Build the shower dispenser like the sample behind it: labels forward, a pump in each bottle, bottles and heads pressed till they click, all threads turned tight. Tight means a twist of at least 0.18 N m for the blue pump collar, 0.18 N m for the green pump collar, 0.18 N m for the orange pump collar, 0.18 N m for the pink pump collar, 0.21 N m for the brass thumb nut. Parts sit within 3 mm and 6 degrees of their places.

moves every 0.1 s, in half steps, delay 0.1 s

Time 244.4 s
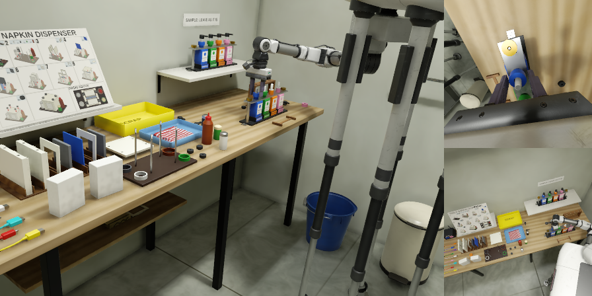C522 R548613703500600500421500561043e631567736

R502500498500472500500
R500500500500442500500
R500500500500412500500e502488502
R500500500500394500500
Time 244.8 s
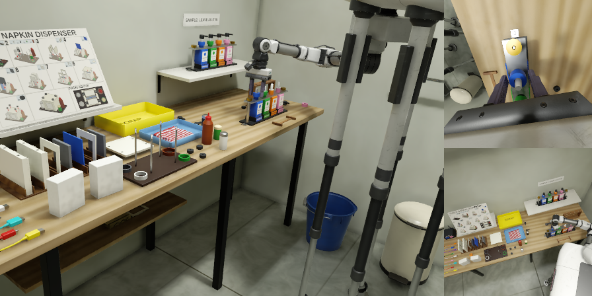C522 R548613703500600500410500544043e631567736

R502500500500384500500e504486503
R500500500500382500500
R500500500500382500500e504488503
R500500500500382500500
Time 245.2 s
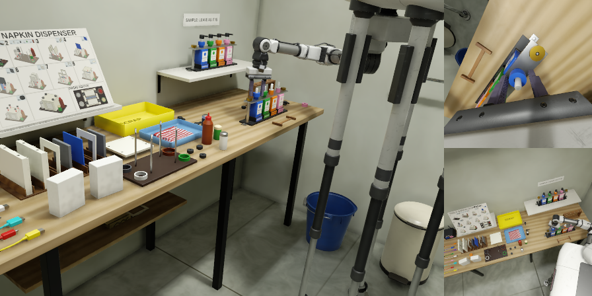C522 R548613703500600500406500465043e631564737

R500500500500380500500e504488503
R500500500500380500500
R500500500500382500500
R500500500500382500500e498494500
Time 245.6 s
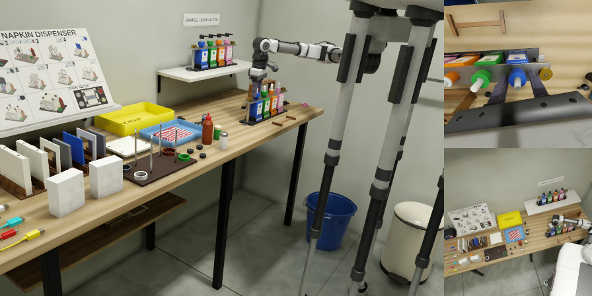C522 R548613703500600500476500403043e632562737

R498500500500382500500e502486502
R500500500500382500500
R500500500500380500500e500496500
R500500500500380502500
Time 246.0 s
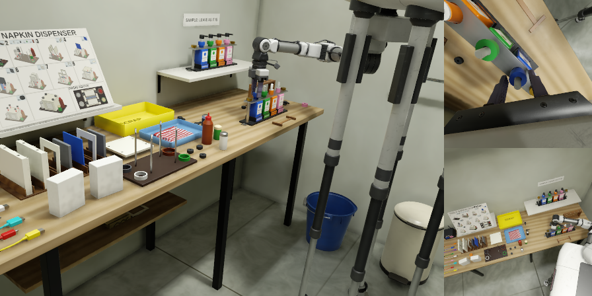C522 R548613703500600500548500412043e632560737

R500500500500382502500e500492500
R500500500500386500500
R500500500500400500500e496492499
R500500500500422500500
